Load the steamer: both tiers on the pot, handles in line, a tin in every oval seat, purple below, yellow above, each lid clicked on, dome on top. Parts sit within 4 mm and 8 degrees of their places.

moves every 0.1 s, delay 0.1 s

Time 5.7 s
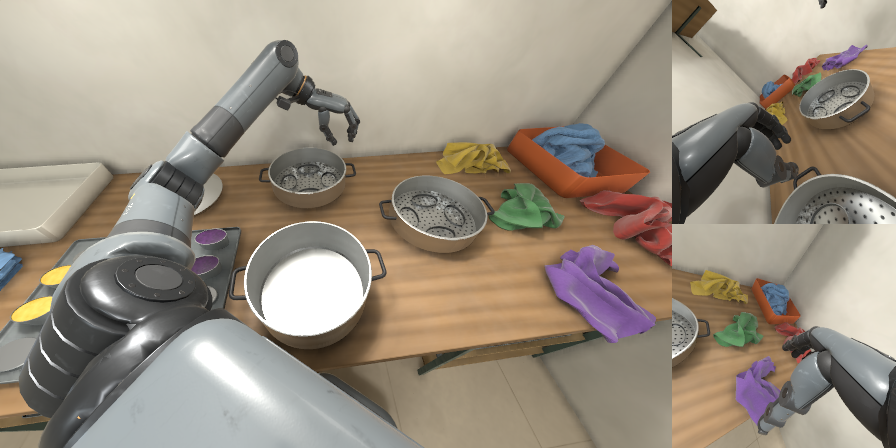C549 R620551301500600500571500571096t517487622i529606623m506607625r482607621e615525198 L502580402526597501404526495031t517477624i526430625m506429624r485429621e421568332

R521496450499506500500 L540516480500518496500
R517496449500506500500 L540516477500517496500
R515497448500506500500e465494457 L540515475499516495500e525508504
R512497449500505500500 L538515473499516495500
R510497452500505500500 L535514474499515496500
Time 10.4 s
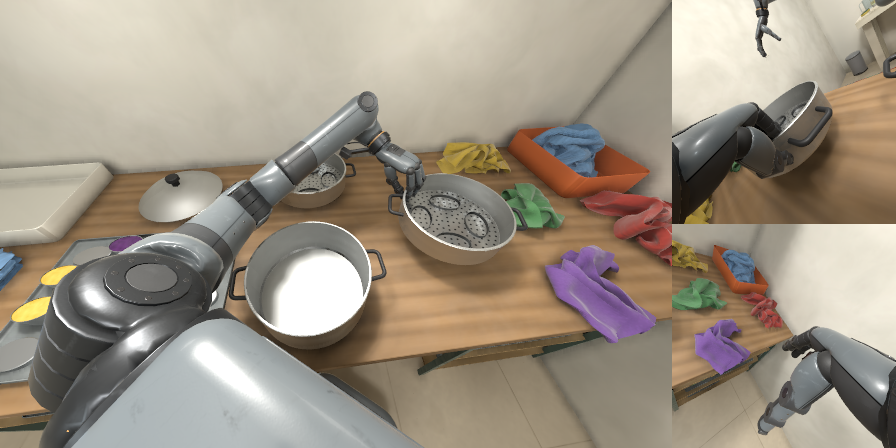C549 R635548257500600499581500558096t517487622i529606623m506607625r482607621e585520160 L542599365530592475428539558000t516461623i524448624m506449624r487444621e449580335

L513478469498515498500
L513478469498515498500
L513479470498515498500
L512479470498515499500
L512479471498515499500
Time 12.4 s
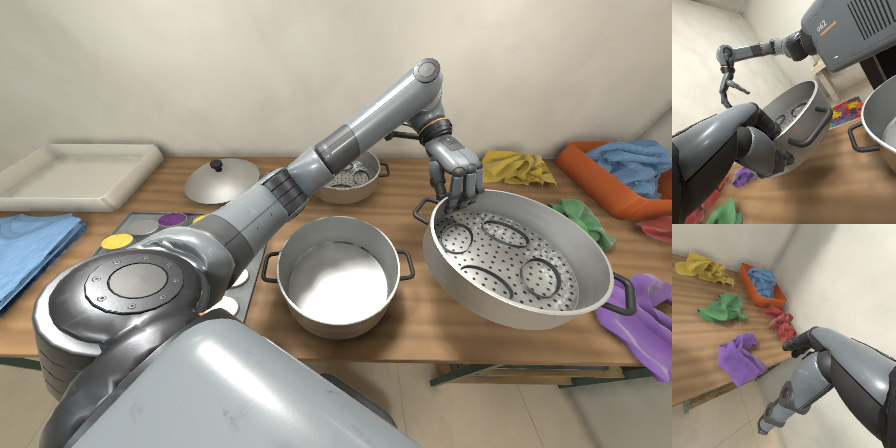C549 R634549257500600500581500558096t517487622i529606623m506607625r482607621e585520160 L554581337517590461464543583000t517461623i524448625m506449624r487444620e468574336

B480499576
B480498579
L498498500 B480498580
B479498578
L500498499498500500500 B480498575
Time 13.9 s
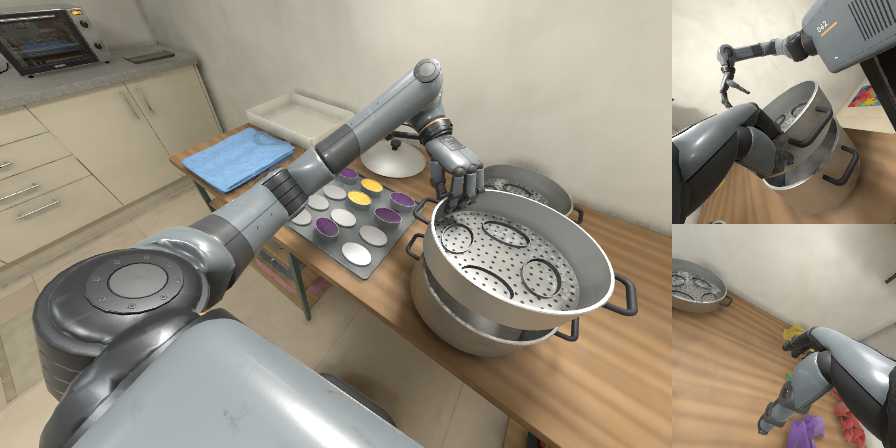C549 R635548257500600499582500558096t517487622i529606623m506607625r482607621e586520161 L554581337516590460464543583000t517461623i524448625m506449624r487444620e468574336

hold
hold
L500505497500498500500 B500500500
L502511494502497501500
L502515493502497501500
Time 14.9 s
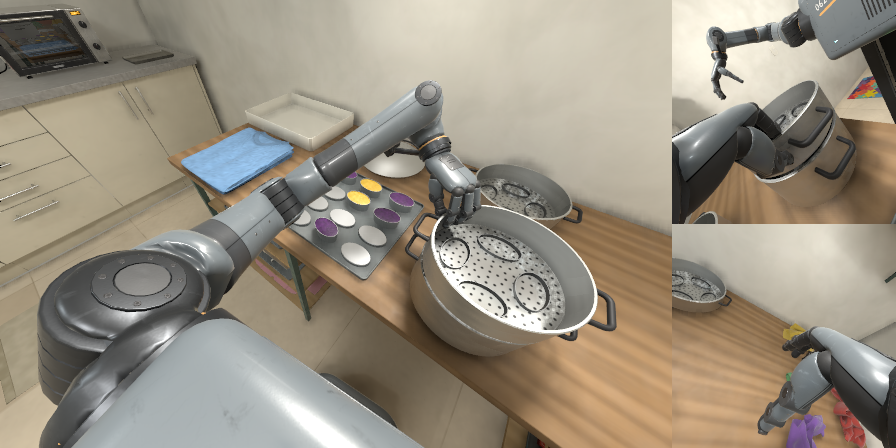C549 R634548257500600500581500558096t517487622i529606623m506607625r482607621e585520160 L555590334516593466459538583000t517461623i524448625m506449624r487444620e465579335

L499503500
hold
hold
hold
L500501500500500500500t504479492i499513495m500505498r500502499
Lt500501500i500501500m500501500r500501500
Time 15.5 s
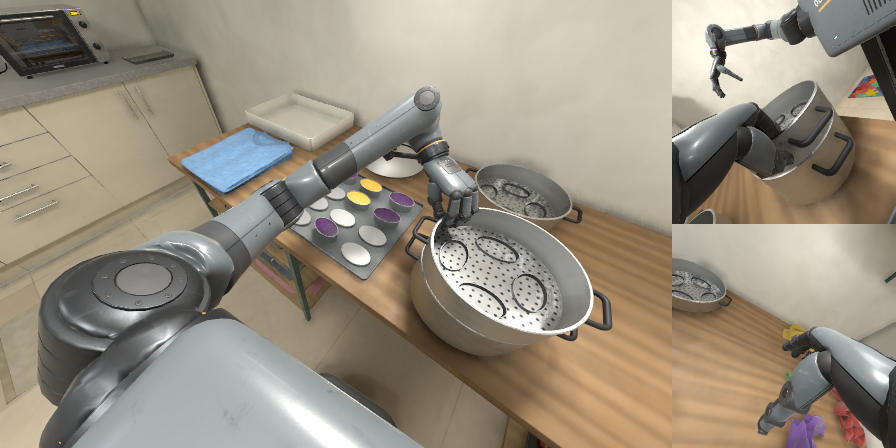C549 R634548257500600500581500558096t517487622i529606623m506607625r482607621e585520160 L555591334516593466459538583000t517461623i524448625m506449624r487444620e465579335

Li500499500m500499500r500499500
Lt500501500i500499500m500498500r500498500
Lt500501499i500498499m500497499r500497500
Lt500502500i500498500m500497500r500497500
Lt500508500i501490499m500490500r499492500
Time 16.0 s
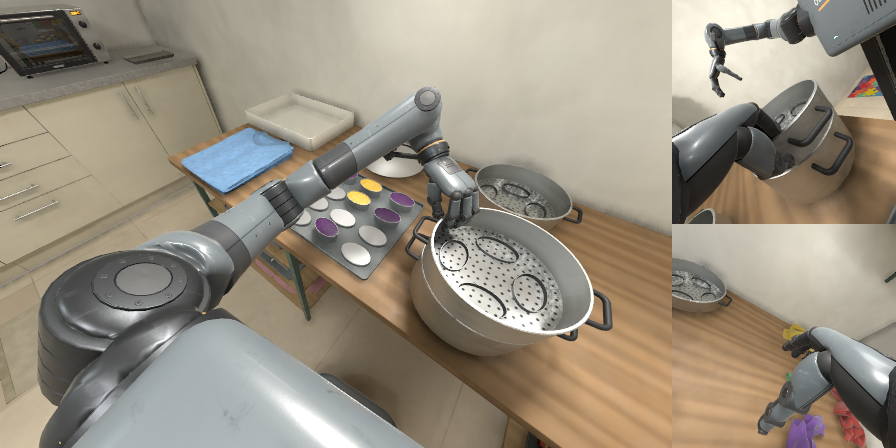C549 R635548257500600500581500558096t517487622i529606623m506607625r482607621e585520160 L555592334516593466459538583003t517465623i524445625m506446624r486441621e465579335

Lt500512501i501486500m500487501r499489500
Lt500508501i501489500r499492500
Lr500497500
Li500499500
hold
L499494500
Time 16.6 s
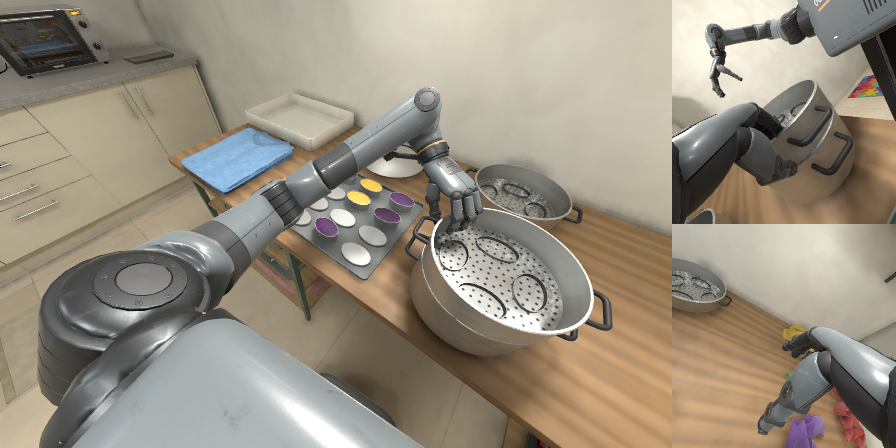C549 R635548257500600500581500558096t517487622i529606623m506607625r482607621e585520160 L555592334516593466459538583025t516474624i525432625m506433625r486432621e465579335

L499485499
L500474499
L500465500
L500464500
L500471500
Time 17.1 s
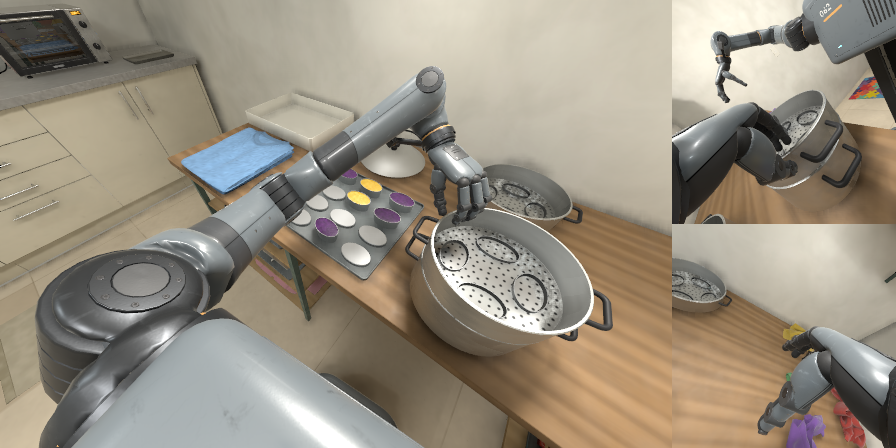C549 R635548257500600500581500558096t517487622i529606623m506607625r482607621e585520160 L555581334516593466459538583025t516474624i525432625m506433625r486432621e467575336

L500483500
L500493500
hold
hold
Lt500501500i500498501m500499500
Lt500509501i501489502m500493501r500505498
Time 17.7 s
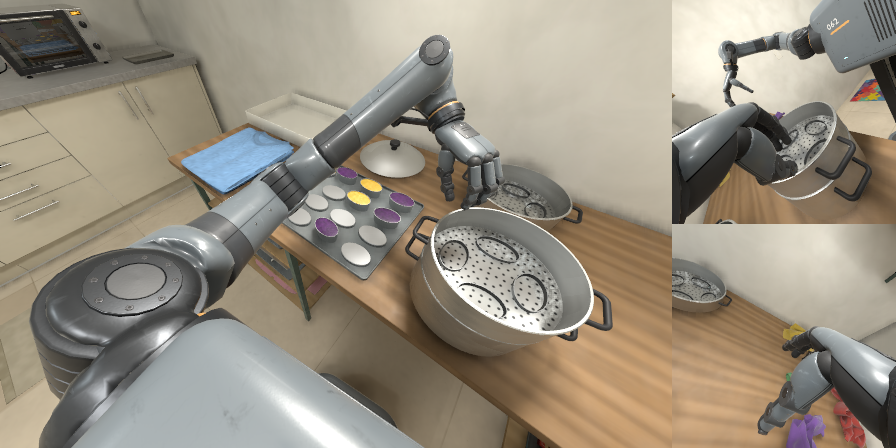C549 R635548257500600500581500558096t517487622i529606623m506607625r482607621e585520160 L555573334516593466459538583025t516474624i525432625m506433625r486432621e468571337

Lt500523501i502479502m500481502r501520485
Lt500533499i503468499m500469501r502526468
Lt501530497i503472497m500468499r501521453
Lm500478498r500510464
Lm500489498
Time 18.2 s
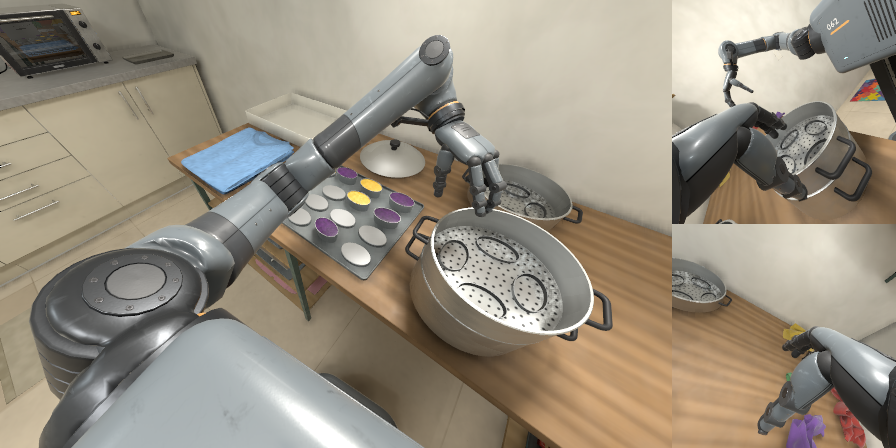C549 R635548257500600500581500558096t517487622i529606623m506607625r482607621e585520160 L555573334516593466459538583096t517510623i529396624m506397626r487461575e468571337

Lt500503499r500501494
Lr500499496
hold
hold
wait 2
L490502502501499501500t500493502i500505501m500505500
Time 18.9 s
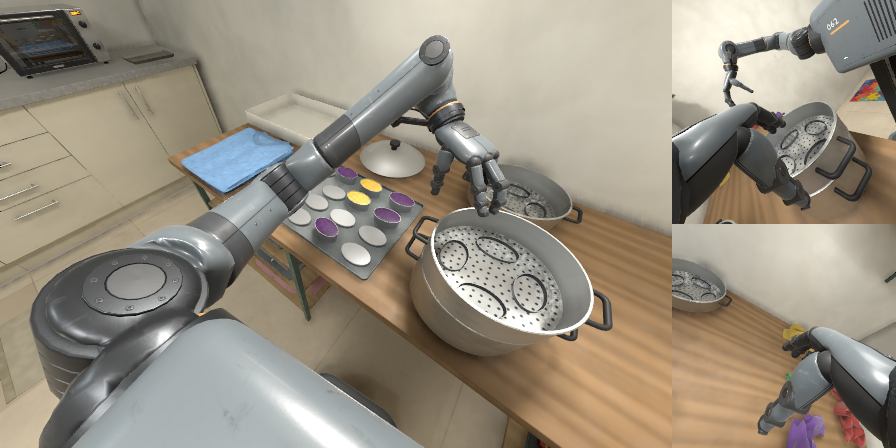C549 R635548257500600500581500558096t517487622i529606623m506607625r482607621e585520160 L555573334516593466459538583096t517513622i529395624m506393625r487460567e468571337

L480505505503498501500e479503503
L467509508504497502500m500505500
L458512510506496503500t500497501i500497499m500501500
L454515512506495504500t500493501i500497499m500502500r500500499
L453517512506495504500t499500500i500495498m500502500r500500499
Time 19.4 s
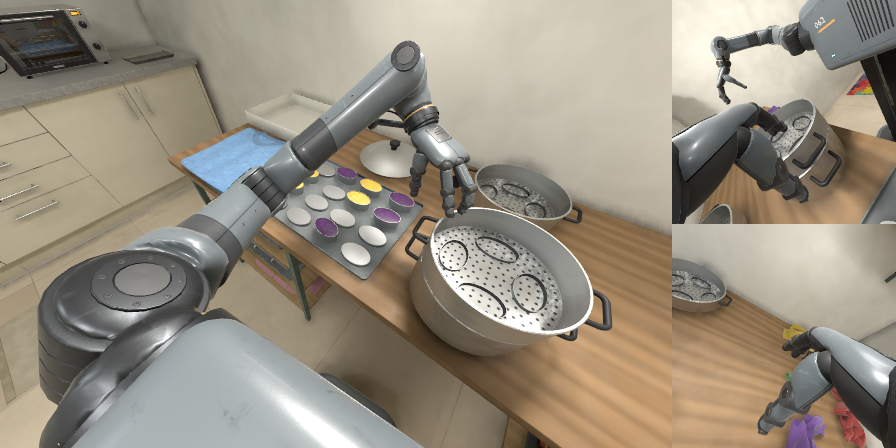C549 R635548257500600500581500558096t517487622i529606623m506607625r482607621e585520160 L540577338514595474453530583088t517506624i528403626m506398625r487460567e450575337

L453519511506495504500t500498500
L454521511506496504500t500493501i500499500m500505501r500500498
L455522511506496504500t500502500i500497499m500501500r500500501
L456524512506495505500t500504499i500497498r500500501e459500486
L457525511505495505500e461498485
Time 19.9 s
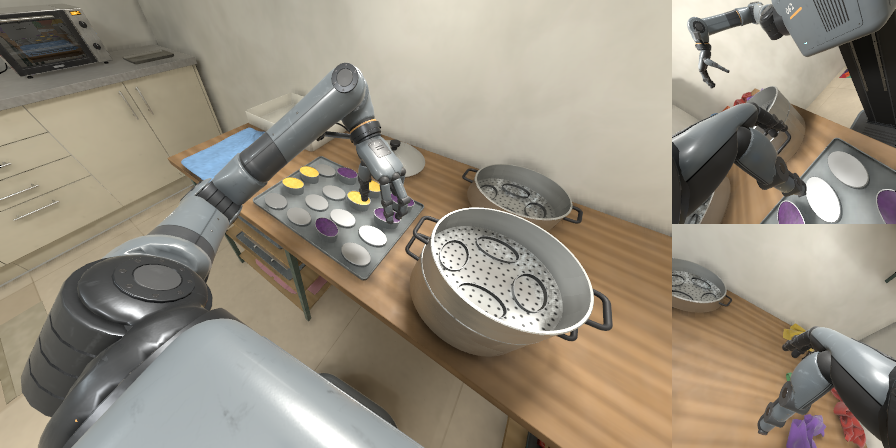C549 R635548257500600500581500558096t517487622i529606623m506607625r482607621e585520160 L514589345510599487444517581082t517502625i528404626m506402625r487460566e427578331

L457526511505496504500i500497498
L459526510505496504500i500496498
L463525509505496504500
L471520507504497504500
L481513505
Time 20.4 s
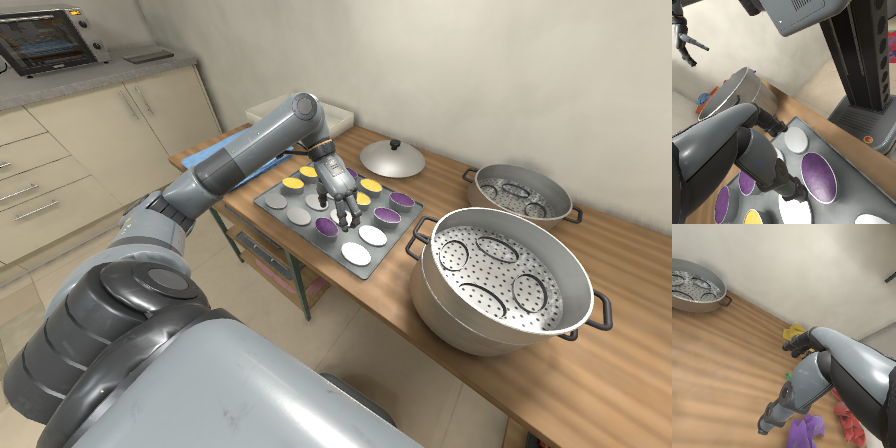C549 R635548257500600500581500558096t517487622i529606623m506607625r482607621e586520160 L492603351503600496436505577087t517506623i528405627m506401625r487460567e410578322

L491506503501499501500
L497502501501500501500
hold
hold
L502508502
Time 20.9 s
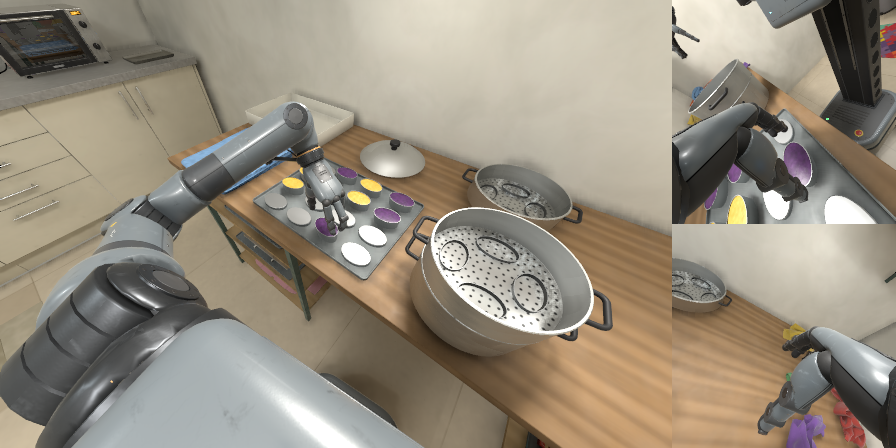C549 R635548257500600500581500558096t517487622i529606623m506607625r482607621e585520160 L488605352501600498436502577087t517506623i528405627m506401625r487460567e408578320

L503516503500501500500
L502519503
L501519502500501500500
L501517501
L500514499
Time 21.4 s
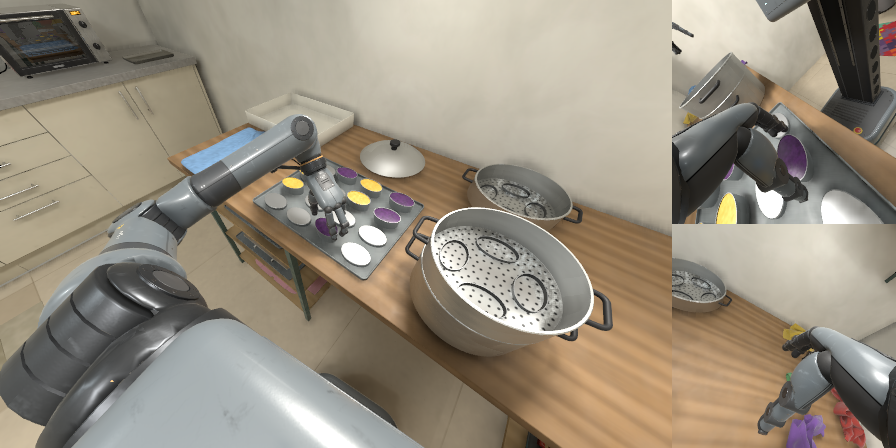C549 R635548257500600500581500558096t517487622i529606623m506607625r482607621e585520160 L489614353501600498437502578087t517506623i528405627m506401625r487460567e410581320

L500508499
L500503500i500496498
Li501495497
Lt500497500i501492498m500503500
Lt500491500i501494498m500508500
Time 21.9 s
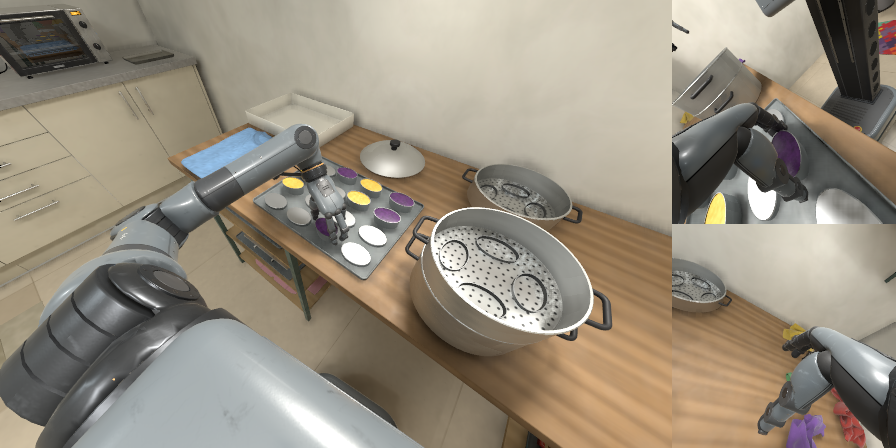C549 R635548257500600500581500558096t517487622i529606623m506607625r482607621e585520161 L489617353501600498437502578088t517506623i528402626m506401625r487460567e410582320

Lt500487500i500497499m500512500
Lt500488500m500512500
Lt500499500i500499500m500501500
Lt500495501i500501500m500501500r500500499
Lt500490501i500503501m500504500r500500497
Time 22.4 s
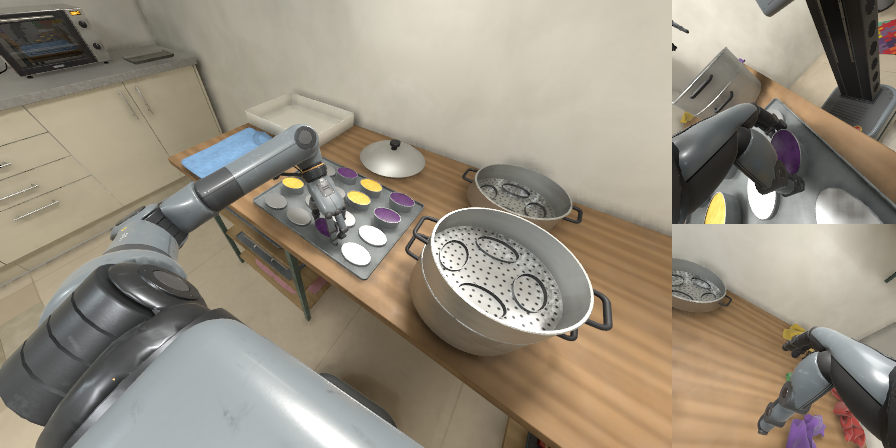C549 R635548257500600500581500558096t517487622i529606623m506607625r482607621e585520160 L489617353501600498437502578075t517496623i528400626m506410625r487460567e410582319

Lt500487500i500505501
Lt500488500i500504501m500507499r500500497
Li500504501m500508499r500500497
Li500503500m500510499r500500497
Lr500500497
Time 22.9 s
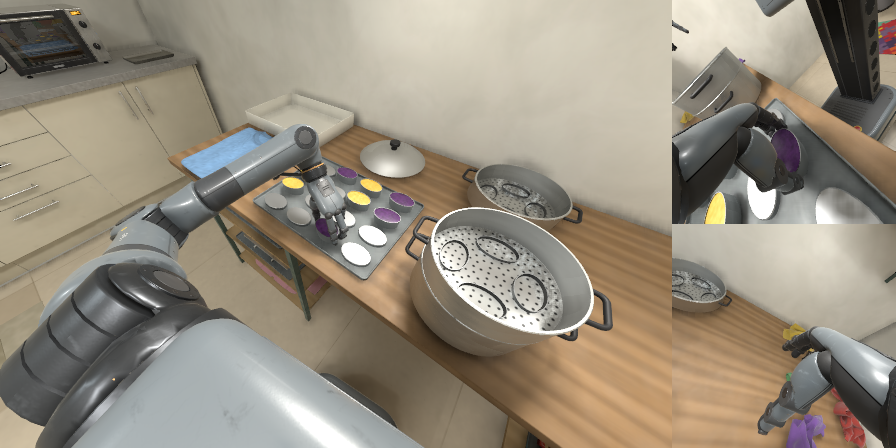C549 R635548257500600500581500558096t517487622i529606623m506607625r482607621e585520160 L489617353501600498437502578071t517493624i528403626m506408625r487460563e410582319

Lr500500497
L500498500
L500490499t500488499r500499498
L502479498
L511471492500499500500
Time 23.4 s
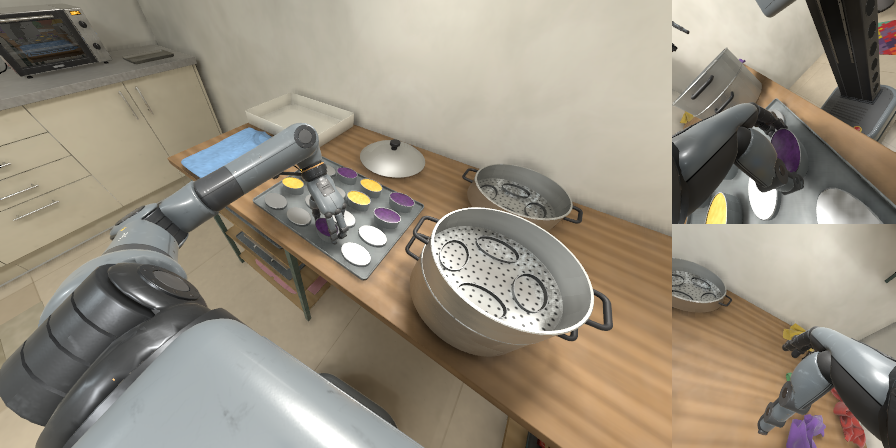C549 R635548257500600500581500558096t517487622i529606623m506607625r482607621e585520160 L489614352501600498437502578070t517493624i528405626m506409625r487459558e410581320

L520468484500498500500t500489500i500502500m500510499r500499499
L527467478500497500500
L531467475500497500500
L532466473499497500500r500499499
L532467474499496500500
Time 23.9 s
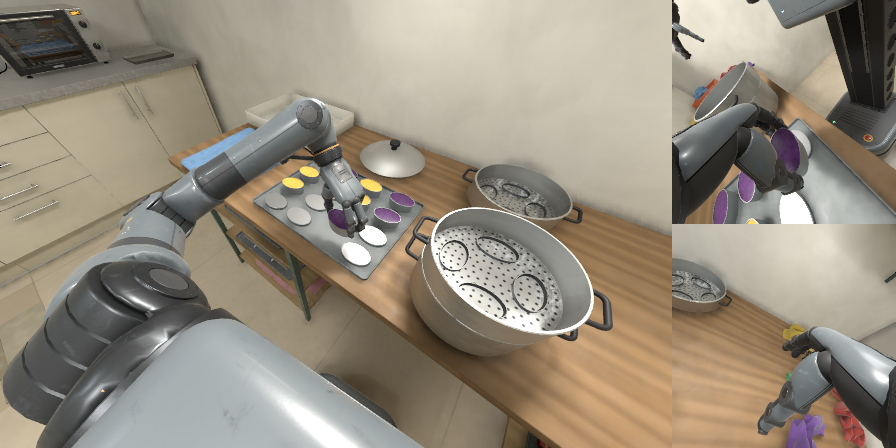C549 R635548257500600500581500558096t517487622i529606623m506607625r482607621e585520160 L500598344501600499434502575070t517493624i528405626m506409624r487458557e414578325

L533467474500496500500
L533468473500496499500
L533469473500496499500
L533471473500497500500
L534477473500497499500
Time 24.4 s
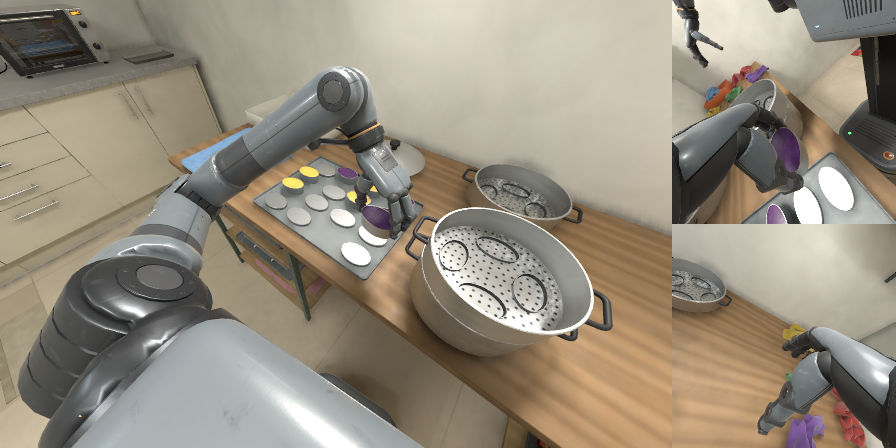C549 R635548257500600499581500558096t517487622i529606623m506607625r482607621e585520160 L519581329501600499429501570069t517493624i528405626m506410624r486457557e427574333

L535484473499496499500
L537491470499496499500
L540495468500496499500
L541498467500496499500
L541500467500495499500
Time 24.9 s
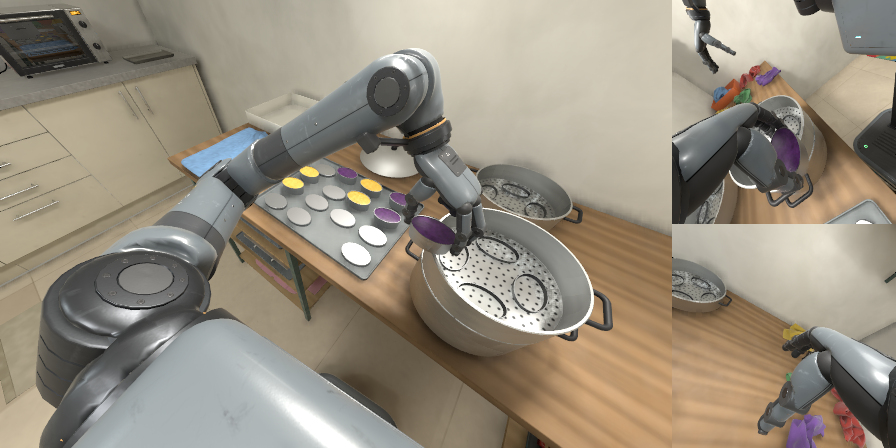C549 R635548257500600499581500558096t517487622i529606623m506607625r482607621e586520160 L539573313501600498424502565069t517493624i528405625m506410624r486457557e446570339

L540500468500495499500
L538500471500496499500
L529500477500497499500
L520500484500498499500
L510500493
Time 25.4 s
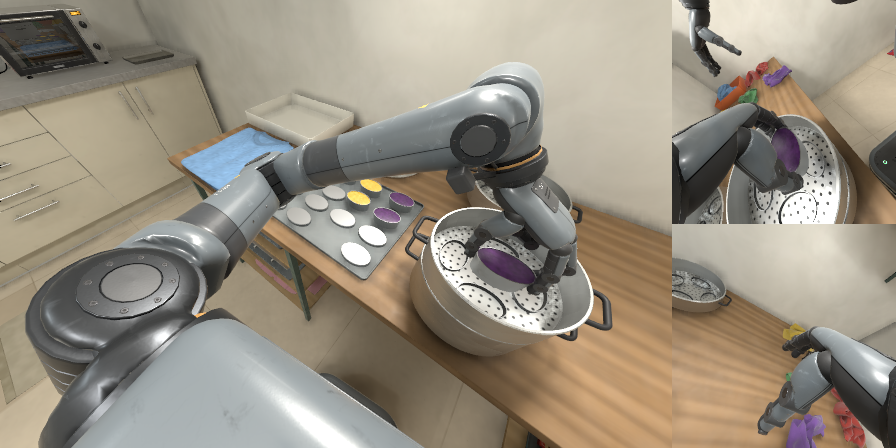C549 R634548257500600500581500558096t517487622i529606623m506607625r482607621e585520161 L560573296500600499419501559069t517493624i528405625m506410624r486457557e468566339

L502500499
hold
hold
L498509500500499499500
L497518500499498499500
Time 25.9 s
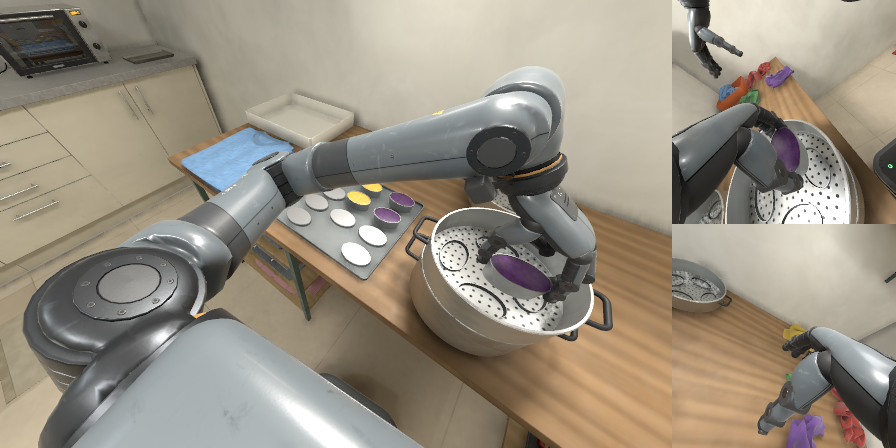C549 R635548257500600500581500558096t517487622i529606623m506607625r482607621e585520160 L562573295501600498419502559069t517493624i528405625m506410624r486457557e468566339

L495525500499498499500
L495529501
L497527500500499499500
L499522500
L500516500
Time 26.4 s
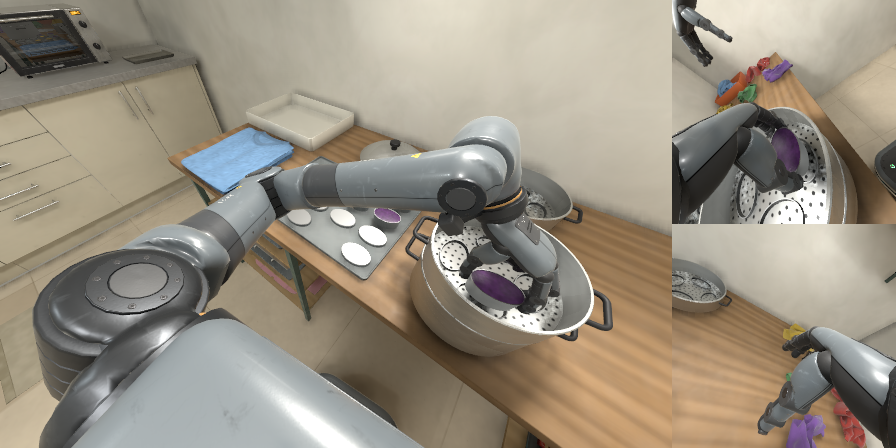C549 R635548257500600500581500558096t517487622i529606623m506607625r482607621e585520160 L560587295503600498417504556069t517493624i528405625m506410624r486457557e461575337

L500511500t500492500m500506500
L499506500t500497500i500501500m500502500
L499502500t500501500i500499500m500499500
Lt500502500i500498500m500498500
Lt500502500i500498500m500498500
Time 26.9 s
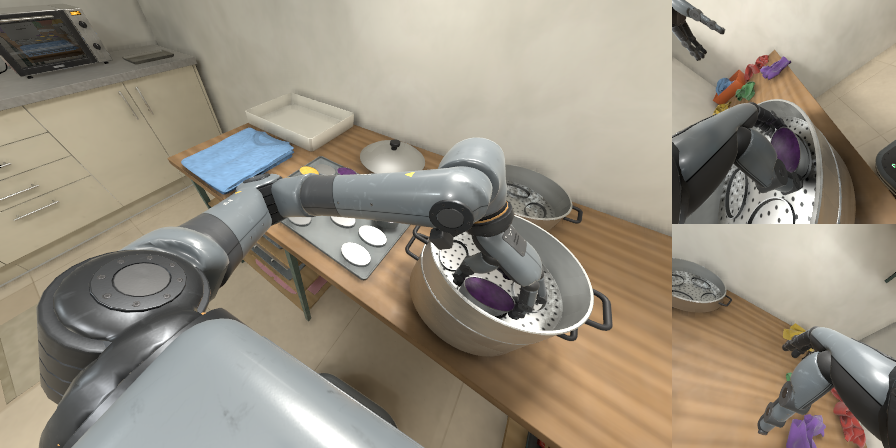C549 R635548257500600500581500558096t517487622i529606623m506607625r482607621e585520161 L560591296503600498417504556072t516494624i528402625m506408624r486457557e460576337

Lt500503500m500497500
Lt501508500i501495499m500493500r500501502
Lt501511500i501492498m500492500r500501505
Lr500503506
Lt500505500i500497499r500502506
Li500501500r500501505
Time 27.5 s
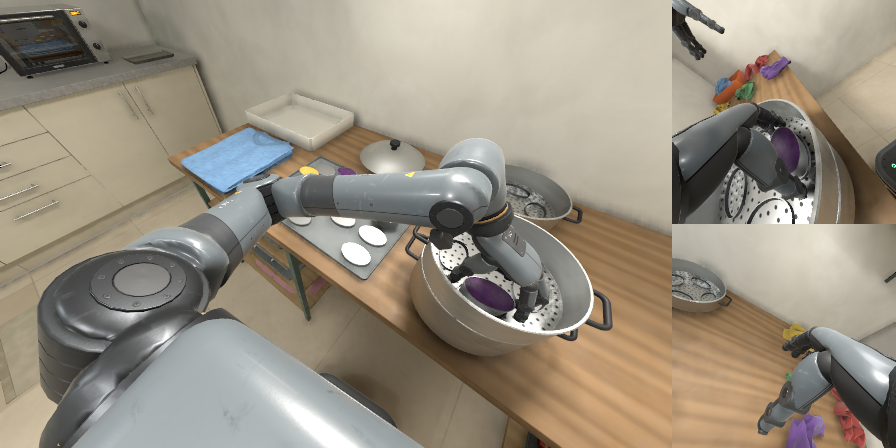C549 R635548257500600500581500558096t517487622i529606623m506607625r482607621e585520160 L560591295503600498417504556092t517506624i529395623m506400624r487459562e460576337

Li500503501r500500504
Li500503501
Li500504501
hold
L500498500
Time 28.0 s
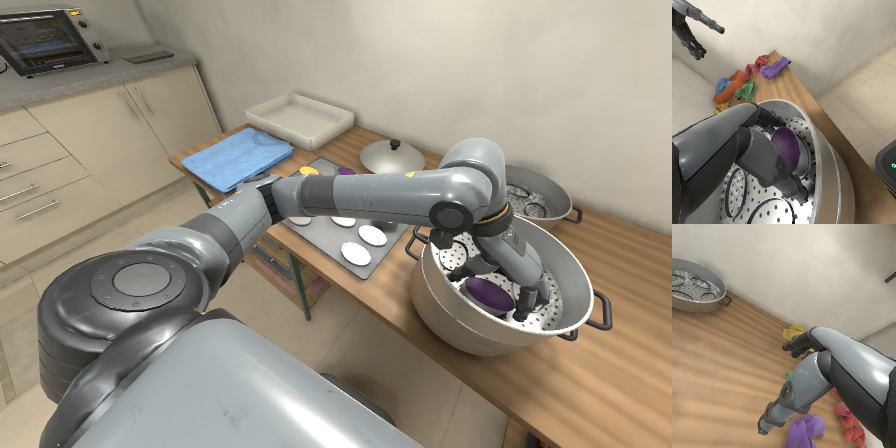C549 R635548257500600500581500558096t517487622i529606623m506607625r482607621e585520160 L560591295503600498417504556091t517506624i529399625m506400624r487460566e460576337

L500489500
L499479500
L498469502
L495464505m500501500
L486472513t500496501i500502501m500503501
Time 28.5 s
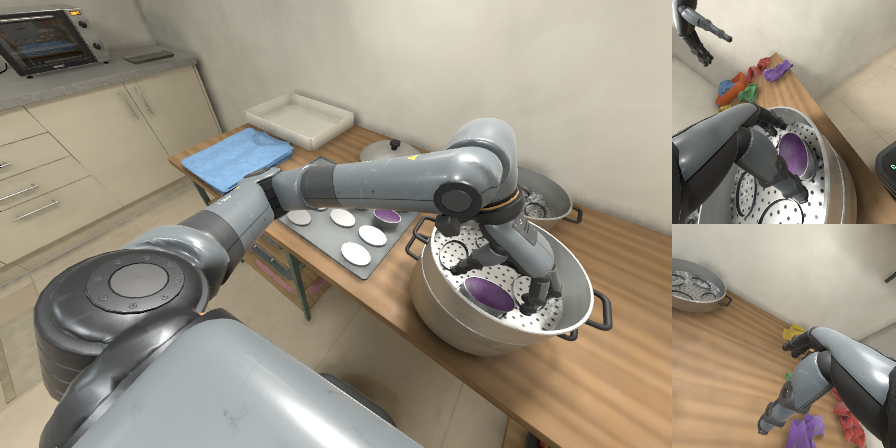C549 R635548257500600500581500558096t517487622i529606623m506607625r482607621e585520161 L559581296503600498417504556090t517506624i528400625m506400624r487460566e462571339

L477484524t500499500i500501500m500501500
L470494533500499501500t500497500i500502500m500502500
L467499539t500494501i500503500m500503500r500500498
L468501543500499501500t500502500i500499500m500499500r500500501
L471501545500498500500r500500501
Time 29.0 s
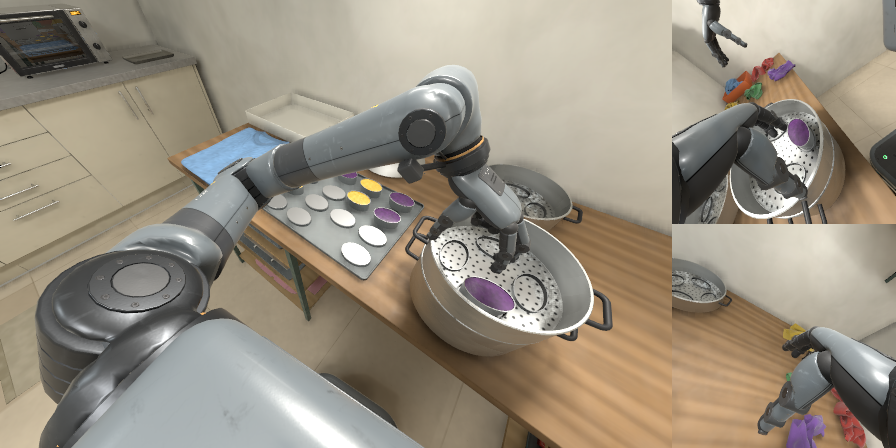C549 R635548257500600500581500558096t517487622i529606623m506607625r482607621e585520160 L547575310503600498417504555084t517503624i528402625m506402625r487460566e450570339

L476502547r500500501
L479502549500499501500
L483503551
L488506551501499501500
L492514546501498501500
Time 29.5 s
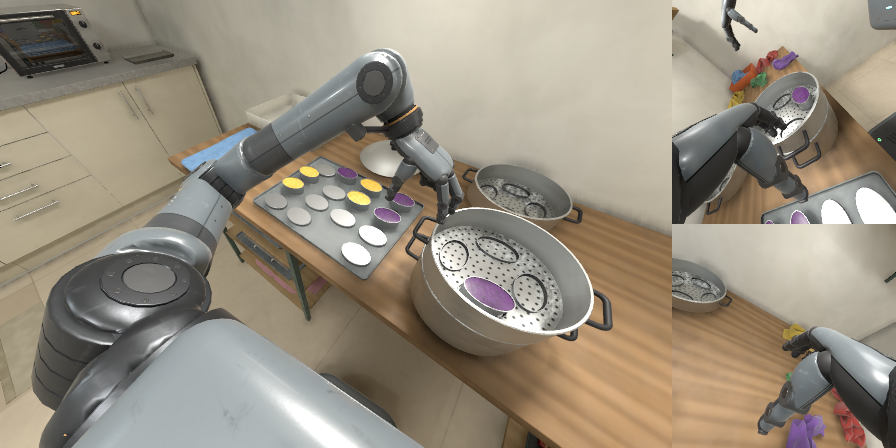C549 R635548257500600500581500558096t517487622i529606623m506607625r482607621e585520160 L534576336503600498415504553089t517506624i528401625m506401625r487460567e437570338

L496522539
L499534532
L501542527
L501546524501499500500
L501544521
